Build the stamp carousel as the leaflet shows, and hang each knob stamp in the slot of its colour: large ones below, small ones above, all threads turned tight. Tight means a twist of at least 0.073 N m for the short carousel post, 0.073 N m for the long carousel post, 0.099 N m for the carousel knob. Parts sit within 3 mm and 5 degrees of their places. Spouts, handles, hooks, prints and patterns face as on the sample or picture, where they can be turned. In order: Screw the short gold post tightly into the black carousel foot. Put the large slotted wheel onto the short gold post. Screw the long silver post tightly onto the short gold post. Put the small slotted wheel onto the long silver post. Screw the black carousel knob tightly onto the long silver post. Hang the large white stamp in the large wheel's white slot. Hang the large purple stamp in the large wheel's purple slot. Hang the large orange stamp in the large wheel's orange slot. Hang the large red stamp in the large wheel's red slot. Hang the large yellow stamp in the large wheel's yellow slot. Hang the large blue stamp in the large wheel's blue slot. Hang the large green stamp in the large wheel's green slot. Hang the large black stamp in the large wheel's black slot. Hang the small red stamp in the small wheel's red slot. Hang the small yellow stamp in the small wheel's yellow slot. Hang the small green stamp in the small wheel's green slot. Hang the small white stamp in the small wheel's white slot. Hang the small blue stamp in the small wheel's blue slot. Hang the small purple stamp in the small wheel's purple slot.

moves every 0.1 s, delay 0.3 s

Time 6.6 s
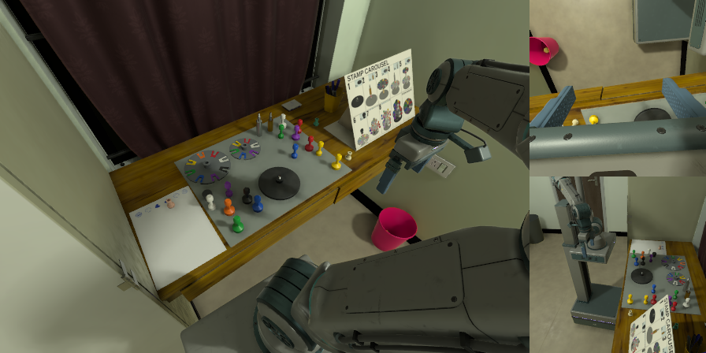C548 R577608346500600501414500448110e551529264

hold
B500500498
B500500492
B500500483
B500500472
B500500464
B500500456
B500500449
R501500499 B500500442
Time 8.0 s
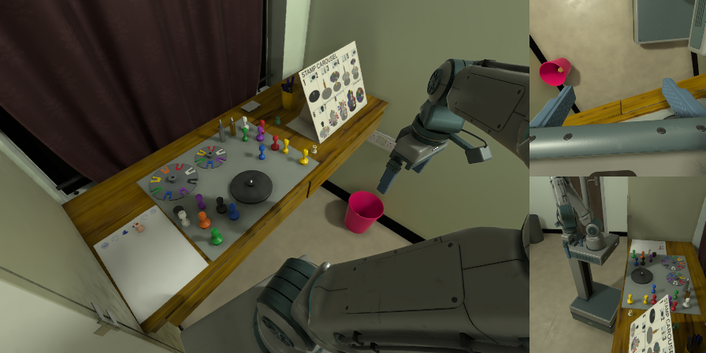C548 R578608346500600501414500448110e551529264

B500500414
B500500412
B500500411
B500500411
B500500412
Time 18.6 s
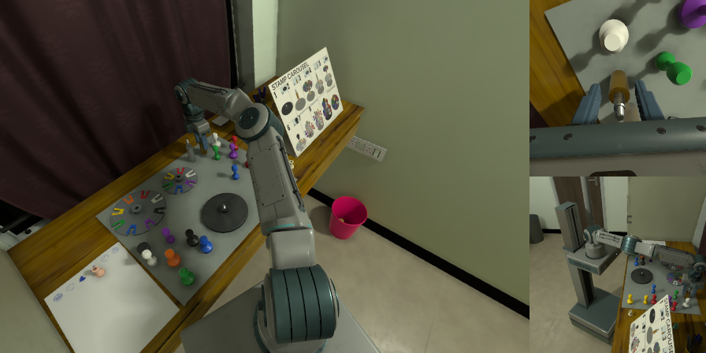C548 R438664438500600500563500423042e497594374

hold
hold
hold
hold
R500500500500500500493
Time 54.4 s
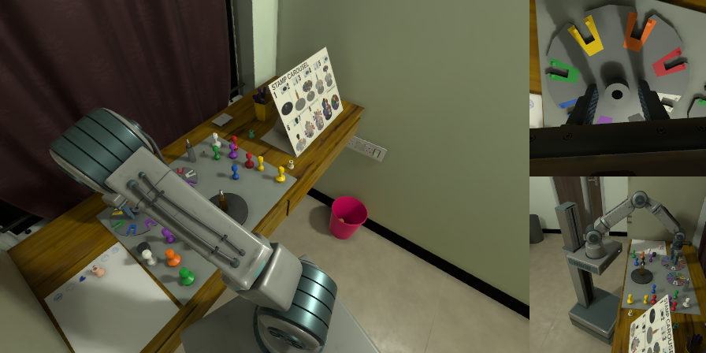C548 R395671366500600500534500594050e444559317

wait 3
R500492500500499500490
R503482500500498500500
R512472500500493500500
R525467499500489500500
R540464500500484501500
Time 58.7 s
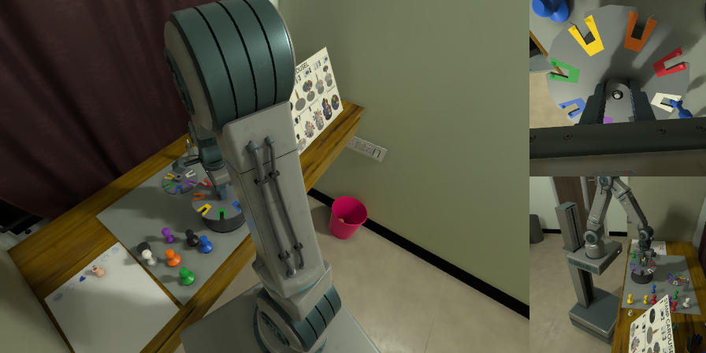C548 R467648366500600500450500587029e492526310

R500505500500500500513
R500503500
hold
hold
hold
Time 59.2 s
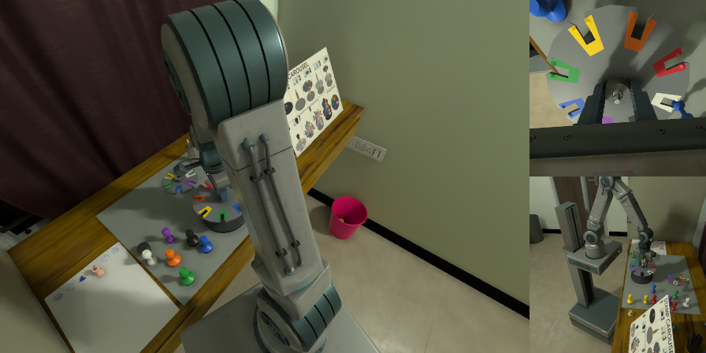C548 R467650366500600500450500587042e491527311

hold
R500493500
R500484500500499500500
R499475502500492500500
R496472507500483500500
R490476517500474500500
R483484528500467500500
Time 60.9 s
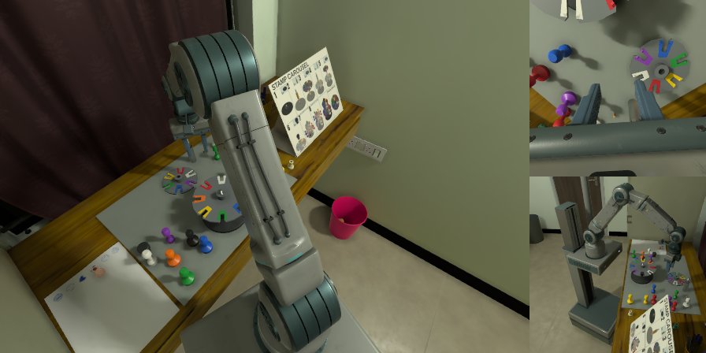C548 R440640409500600500419500442042e483544339

R481503532501468501500
R488502520501479501500
R494500509501490501500
hold
hold
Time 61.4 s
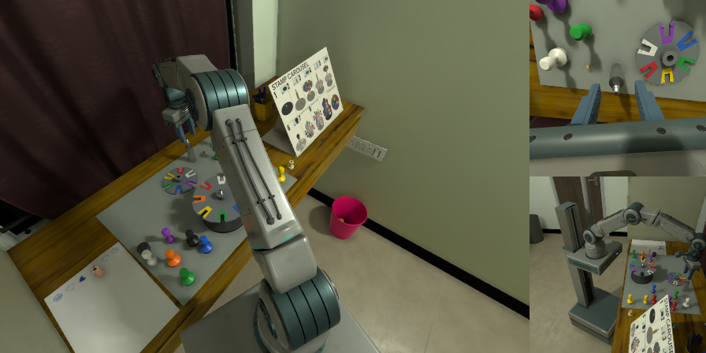C548 R430641425500600500463500407042e478563354

R500499500500500500500
hold
hold
R497509500
R495519500
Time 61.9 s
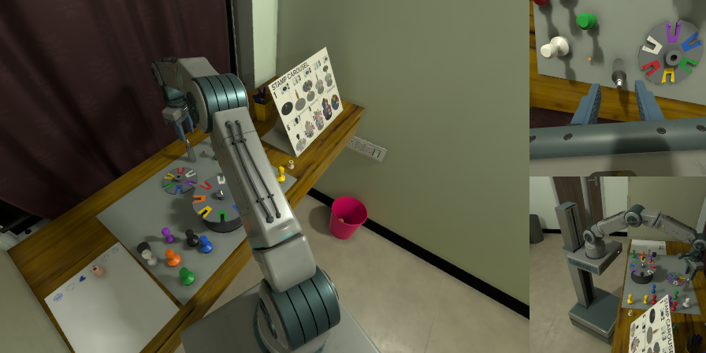C548 R430641426500600500465500406042e478564355

R495528500
R498530500
R500528500
R500524500
R500516500
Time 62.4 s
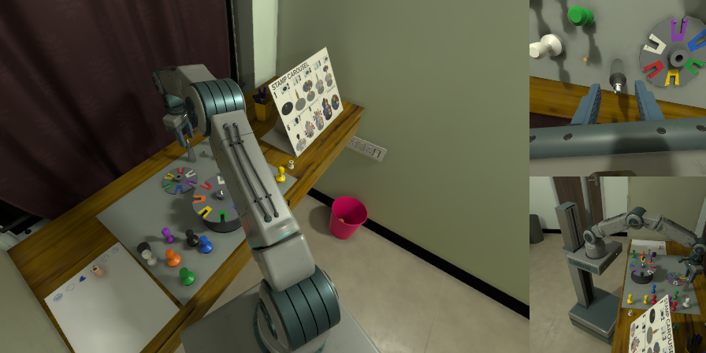C548 R428651426500600500465500406042e476568357

R500510499
R500506500
hold
R500501500
R500500500500500500478
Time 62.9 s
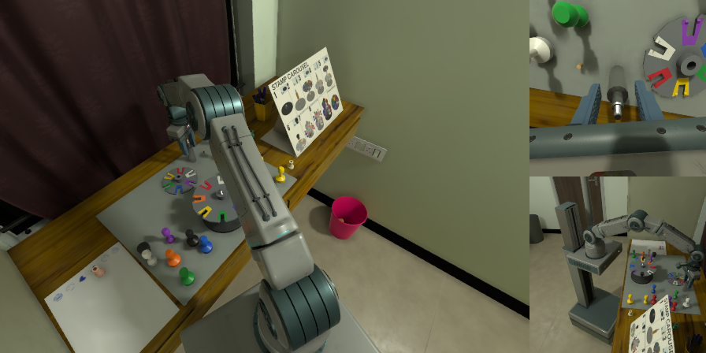C548 R428659427500600500465500406042e475571358

hold
R500500500
hold
R500500500501500500494
hold
hold
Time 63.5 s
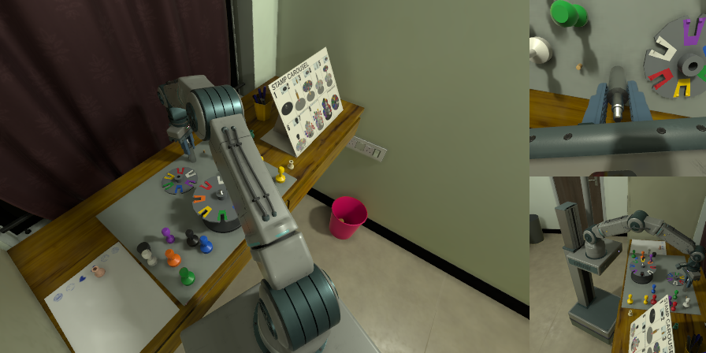C548 R428660427500600500465500406024e475572358

hold
R500492500
R500483500500499500500
R501475498500493500500
R504472494500484500500
R512470484499471500500
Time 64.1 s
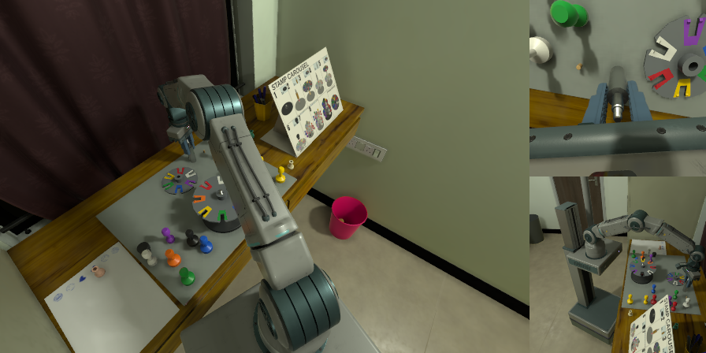C548 R428658426500600501465501406024e476570357

R520471472499459500500
R525473463499450500500
R528475459500447500500
R529478457500445500500
R530479457499445500500
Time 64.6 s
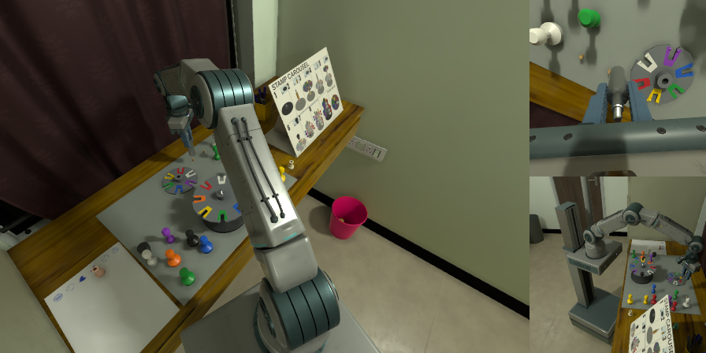C548 R433644418500600500512500401024e486554350

R530479456499445500500
R530480457499445500500
R530480456499445500500e533474466
R529480457499446500500e530477463
R528481459499448500500
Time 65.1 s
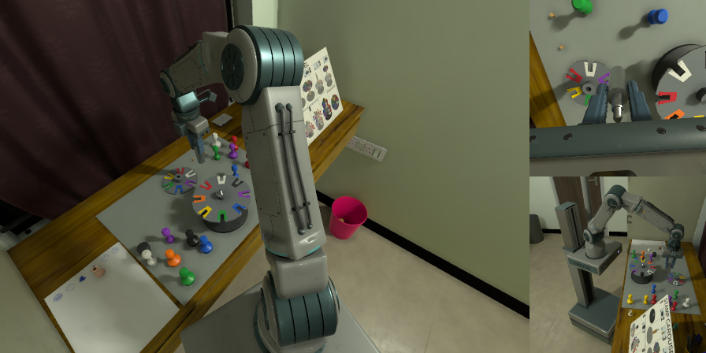C548 R448633396500600501589501454024e504536335

R526483461499452500500
R520488470499462500500
R514492479499474500500e508491477
R509495486499482500500e518498493
R508496488499485500500e529503504
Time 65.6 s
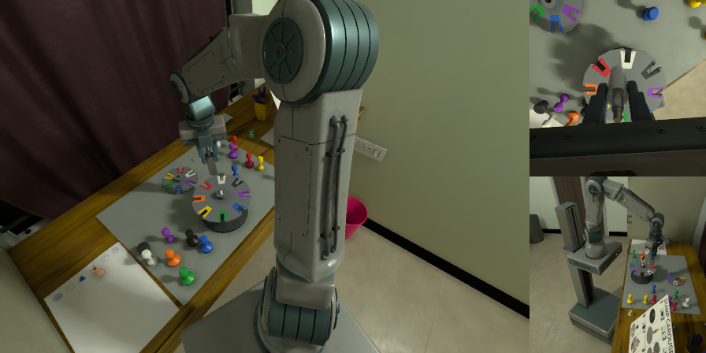C548 R463624375500600501591500541024e515525314

R510496487499483500500e541508512
R510497485500481500500e548513517
R509501486500480500500e548518522
R506506488500481501500e541522526
R500512494500486501500e527521529
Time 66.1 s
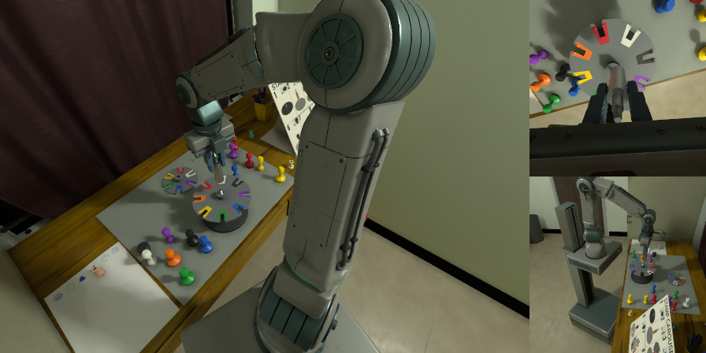C548 R468622368501600500572499570024e530527316

R497514499500493500500e514518527
R496511501e504511518
R498504501
R500500500500500500500
hold
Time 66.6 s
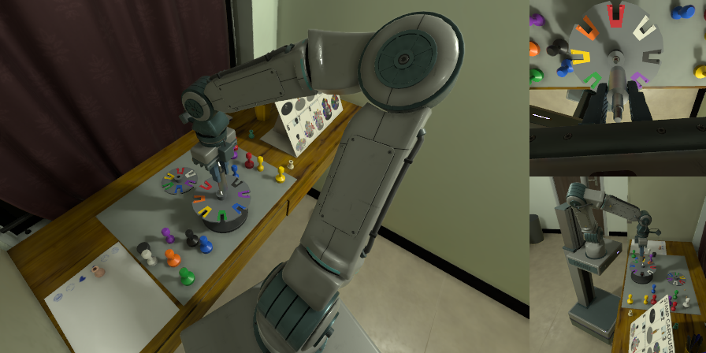C548 R469627364500600500554500584024e543536328

hold
R498500501e501503504
R496501502e502507509
R496502503e503508512
R496502503e503508512
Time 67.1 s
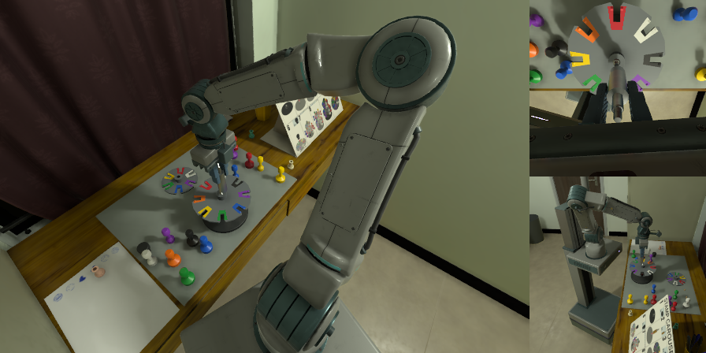C548 R468627364500600500554500584024e543537329

R496501502e502508511
R496502502e503509511
R498503501e504508510
R500504500e505508509
R501504499e505509508
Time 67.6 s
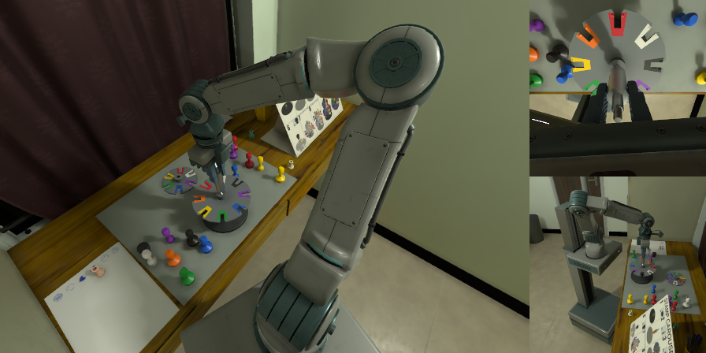C548 R467628366500600500554500584024e544541335

R500505500e505510509
R500505500e504509509
R500505500e504508509
R500504500
R500504500
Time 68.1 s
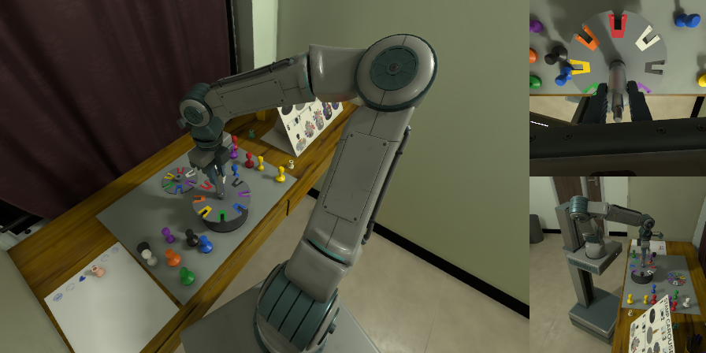C548 R467631365500600500554500584024e547546339

hold
R499499501
hold
hold
hold
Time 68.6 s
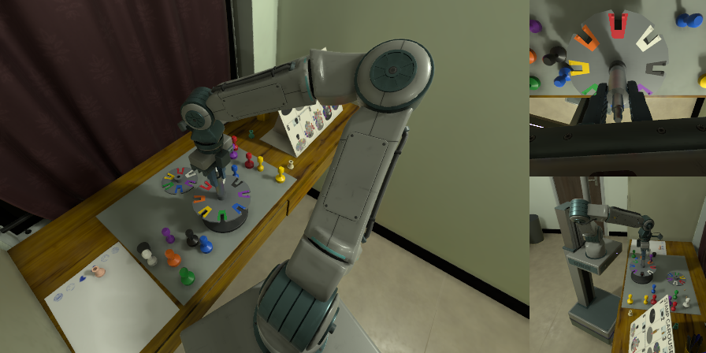C548 R467632365500600500554500584024e547547341

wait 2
R500500501499523500500
R500500500500546500500
R499500500500558499500
R499500500500560500500
R500500500500560500500
R500501500500559499500
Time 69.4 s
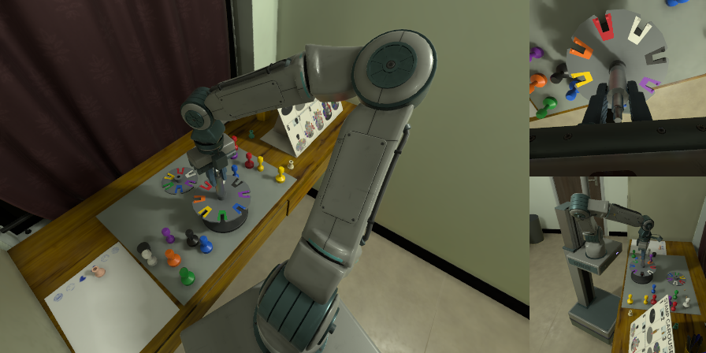C548 R467632365500600500588500548024e542540334

R500501500500559499500
R500501500500559499500
R500501500500559499500
R500501500500559499500
R500501500500559499500
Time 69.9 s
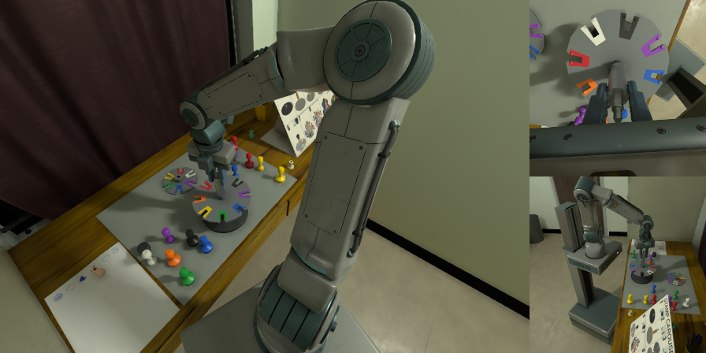C548 R466632365500600500585500447024e528529321

R500501500500559499500
R501501500500559499500e486496492
R501501500500559499500
R501501500500558499500
R501501500500558499500
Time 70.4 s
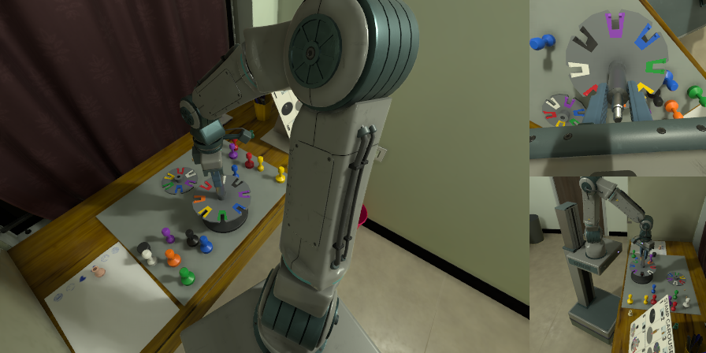C548 R466632366499600500496500400024e518525313

R501501499500559499500
R501501499499559499500
R501501499499559499500
R501501499499559499500
R501501499499559499500e497501500
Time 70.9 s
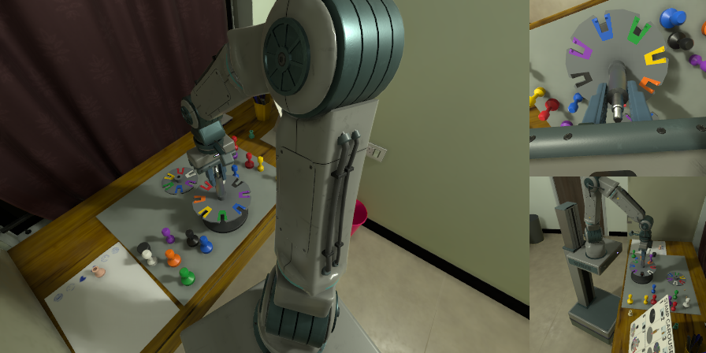C548 R466632366499600501412499453024e513523309

R501501499499559499500
R501501499499559499500
R500501499499559499500
R500501499499559499500
R500501499499559499500
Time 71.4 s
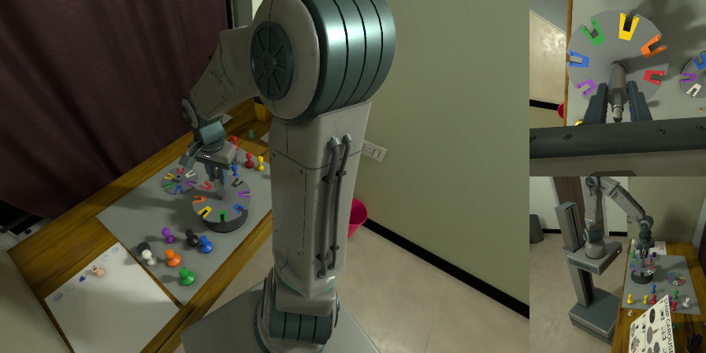C548 R467632366499600501421499561024e510523307

R500501499499559499500
R500501499499559499500
R500501499499559499500
R500501499499555499500
R500501499499536499500
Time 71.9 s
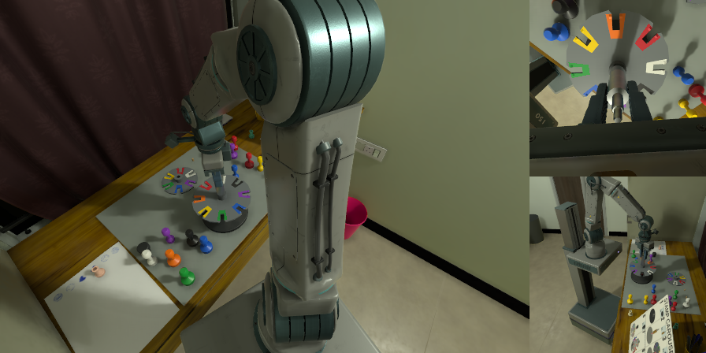C548 R467632366500600501503499600024e508523306

R500501499499515500500
hold
hold
R500500500500500500500
hold
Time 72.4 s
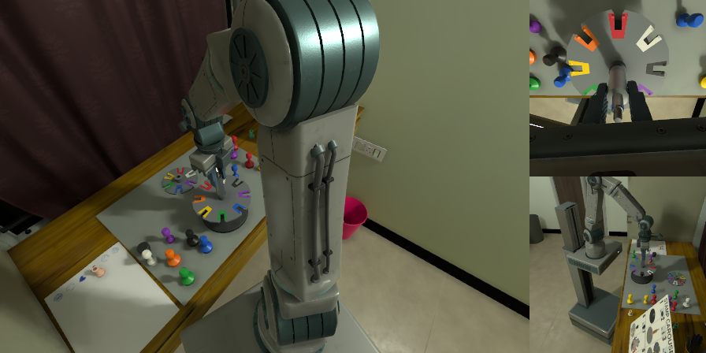C548 R467632365500600501554499584024e507523305

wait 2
R500500500500499500510
R500500500500500500509
R500500500500498500500
R500500500499480500500
R499501500498458500500
R499501500499445500500
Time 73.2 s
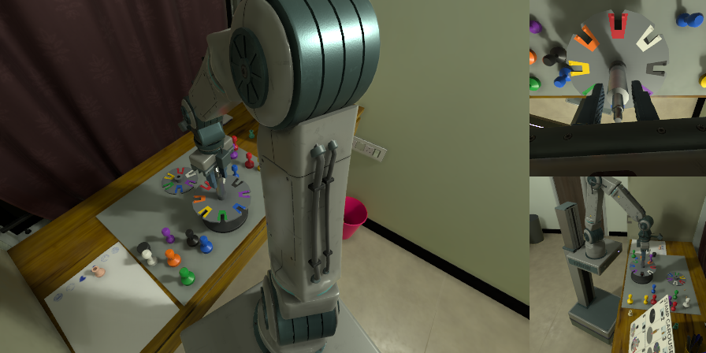C548 R467632365500600501554499584033e507523305

R500500501500441500500
R500500500500441501500
R500500500499441501500
R500500500499441500500
R500500500500441500500
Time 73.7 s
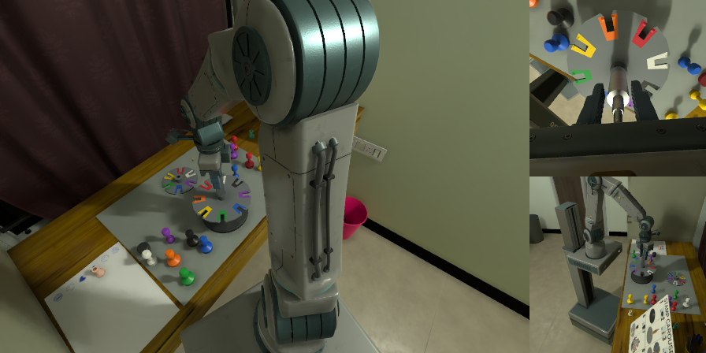C548 R467632365500600500477500597033e508523306

R500500500500441501500e506501504
R500500500499441501500
R501500500499441500500
R500500500500441500500
R500500500500441501500
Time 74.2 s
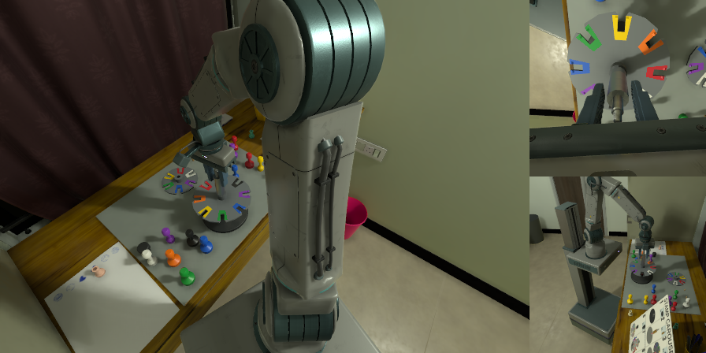C548 R466632365500600500404500529033e510523308

R500500500500441501500
R500500500500440500500e508501505
R500500500500440500500
R500500500499441500500
R500500500499441501500
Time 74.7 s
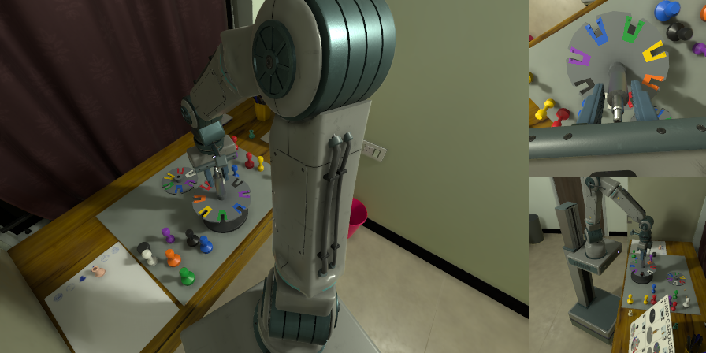C548 R466632365500600500427500432033e512523309

R500500500499441501500
R501500500500441500500
R500500500500441500500e513504509
R500500500500441500500
R500500501499441501500
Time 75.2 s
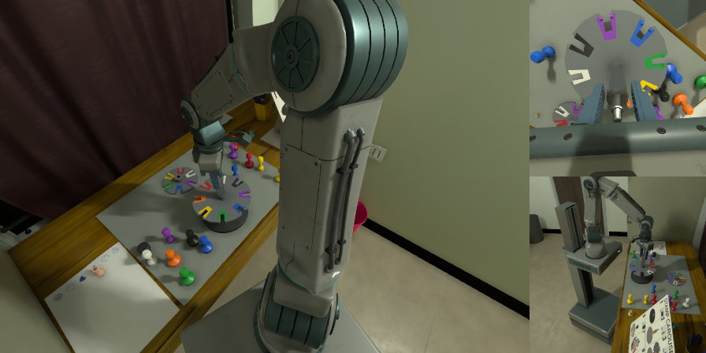C548 R467632365500600500523500403033e517524312

R500500500499441501500
R500500500500441501500e523509517
R500500500500441501500
R500500500500441500500
R500500500500441500500
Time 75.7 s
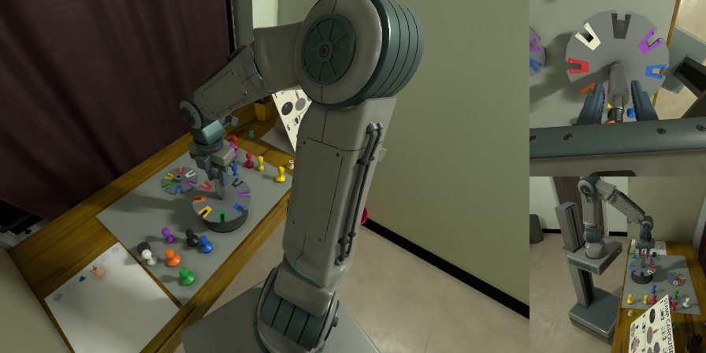C548 R466632365500600499596500471033e526528319

R500500500500441500500
R500500501499443501500
R500500501499460500500
R500500500500482500500
hold
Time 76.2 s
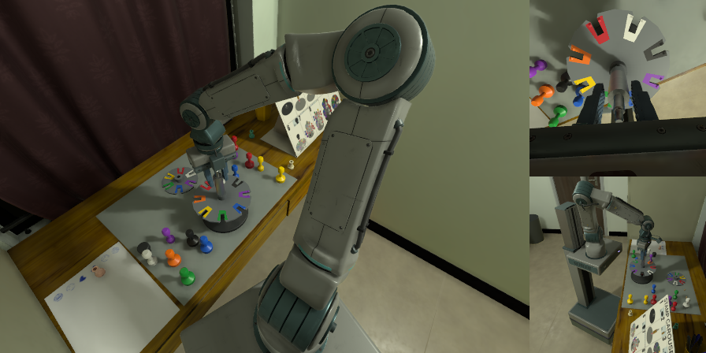C548 R466632365500600500573500569033e539537332

hold
R500500500500501500489
hold
R500500500500502500497
R500500500500519500500e501502502
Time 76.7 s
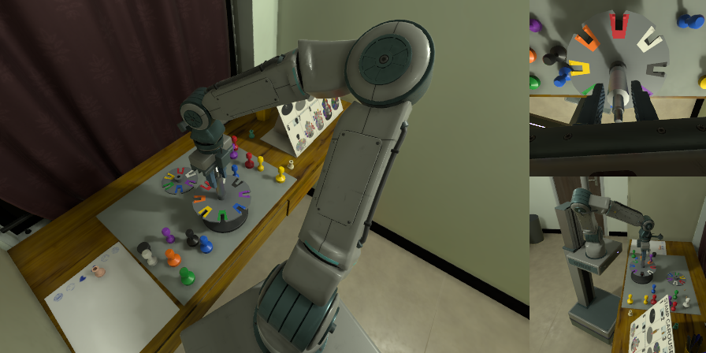C548 R466632365500600500553500585032e541539333

R500500500500541500496
R500500500500555500500
R500500499500559499500e470475471
R500500500500559499500
R500500500500559499500
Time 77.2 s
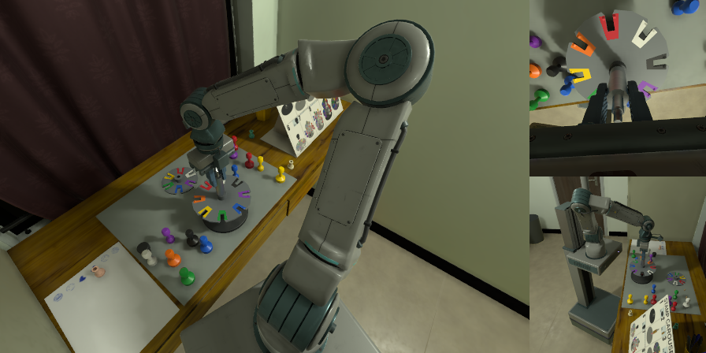C548 R466632365500600500580500560024e537536330

R500500500500559499500
R500500499500559499500
R500500499500559499500
R500500500500559499500
R500500500500559499500
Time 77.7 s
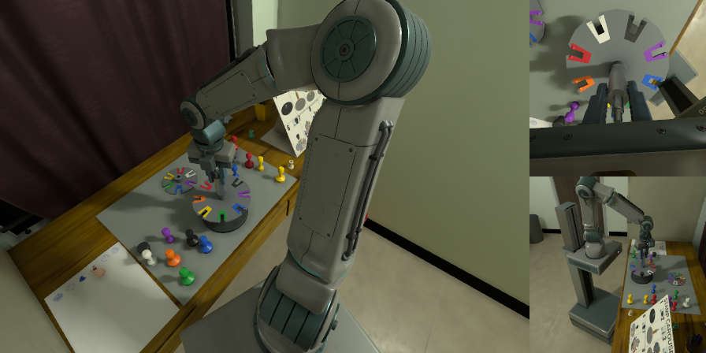C548 R466632365499600500592500460024e524527317

R500500499500559498500
R500500499500559498500
R501500499500558498500
R501500499499558498500
R500500499499559498500e495500499
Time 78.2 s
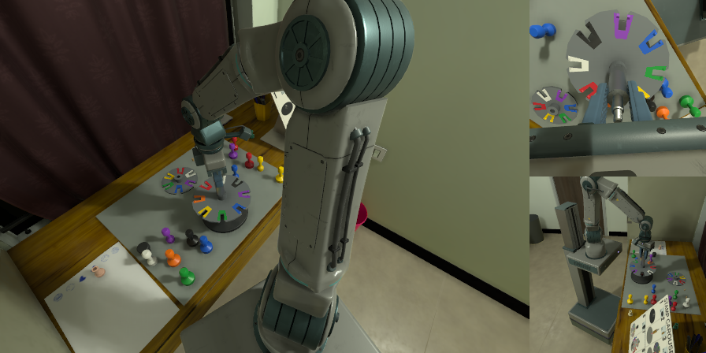C548 R466632365499600500511500401024e515524311

R500500499499559498500
R500501499499559499500
R500500499499559499500
R500500499499559499500
R500500499499559499500
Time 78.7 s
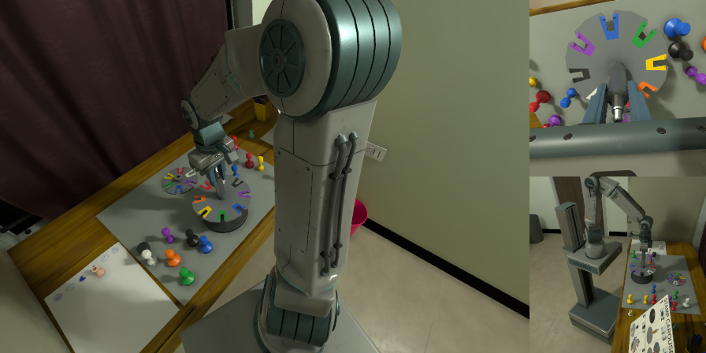C548 R466632365499600501420500440024e511523308

R500500499499559499500
R500500499499559499500
R500500499499559499500
R500501499499559499500
R500501499499559499500
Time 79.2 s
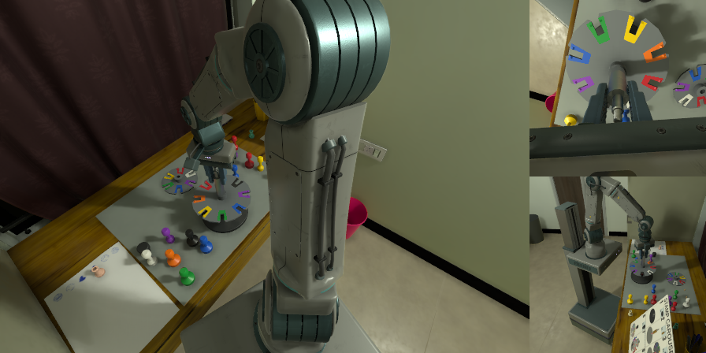C548 R466632365499600501408499540024e509523306

R500501499499559499500
R500501499499559500500e499500502
R500501499499560500500
R500500499499558500500
R500500499499540499500
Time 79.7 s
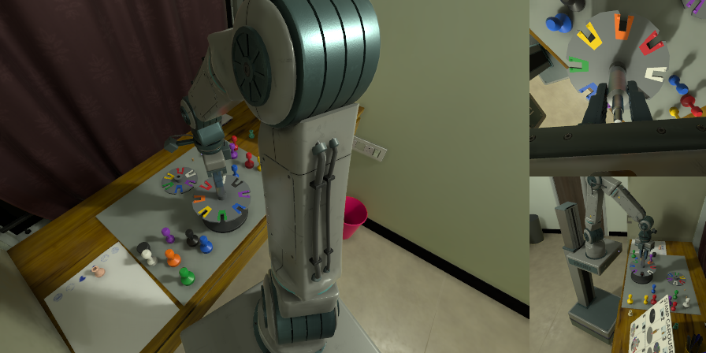C548 R466632366500600501488499599024e507523306

R500500499499518500500
hold
hold
R500500499499499500510
R500500499499500500509
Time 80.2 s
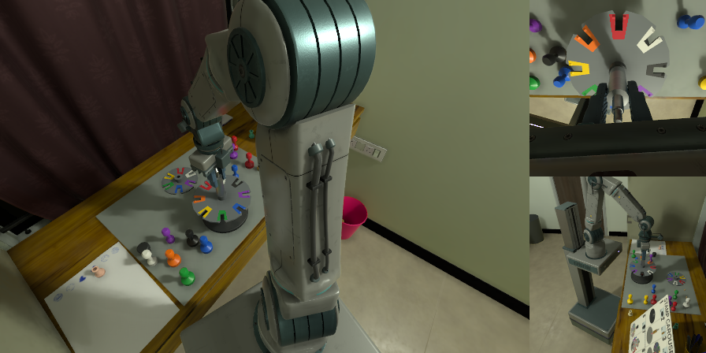C548 R466633365500600501554499584024e506523305

R500500500499500500500
hold
R500500500500491500500
R500500500500470500500
R500500500500451500500
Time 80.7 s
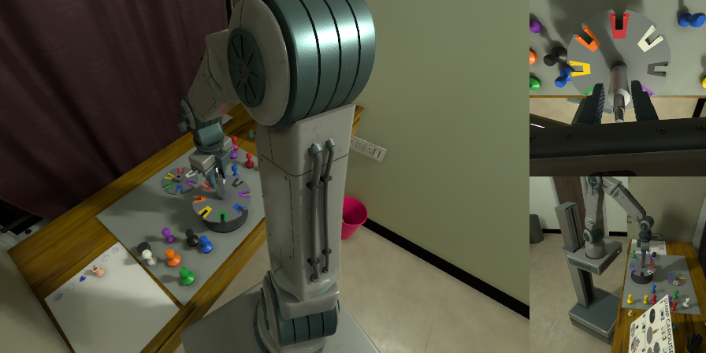C548 R466633365500600500553500585033e506523306

R501500501499442500500
R500500500499441501500
R500500500499441501500
R500500500500441501500e506501503
R500500500500440501500
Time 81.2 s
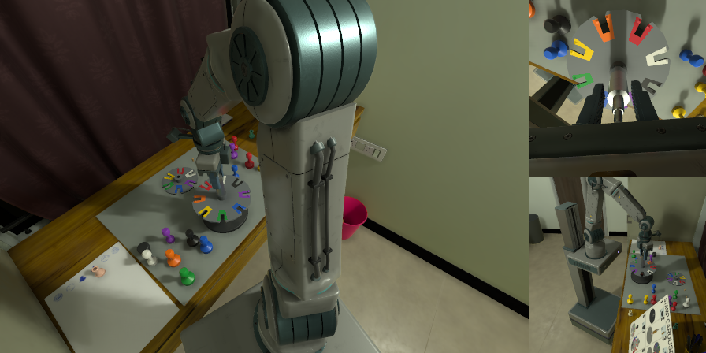C548 R467633365500600500488500599033e507523306

R501500500500441500500
R500500500499441500500
R499500500499441500500
R500500500500441501500
R501500500500441501500
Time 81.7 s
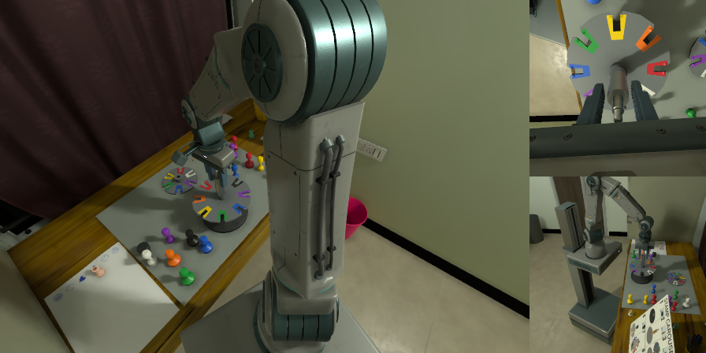C548 R467633365500600500408500539033e509523308

R500500500500441500500e508501505
R500500500499440500500
R500500500499441500500
R500500500499441501500
R500500500500441501500
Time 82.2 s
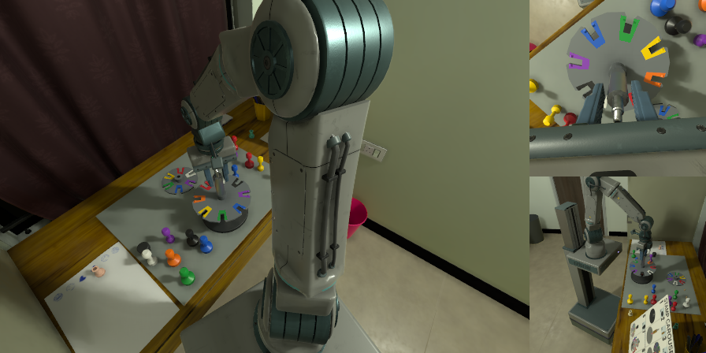C548 R466633365500600500420500440033e512524310

R500500500500441501500e510502506
R500500500500441500500
R500500500500441500500
R500500500500441500500
R500500500499441501500e518506513
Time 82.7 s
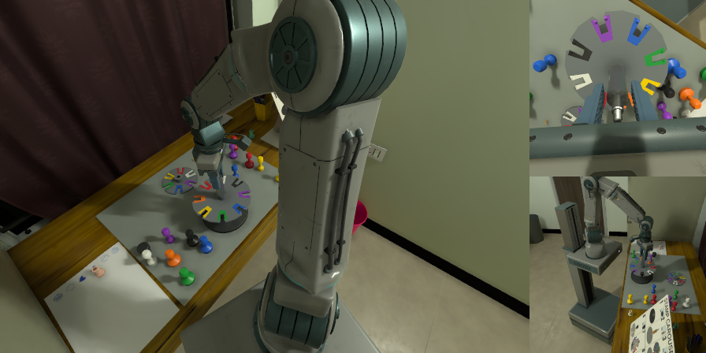C548 R466633365500600500512500401033e517525313

R500500500499441501500
R501500501500441501500
R500500500500441500500
R500500500500441500500e526514523
R500500501499441500500
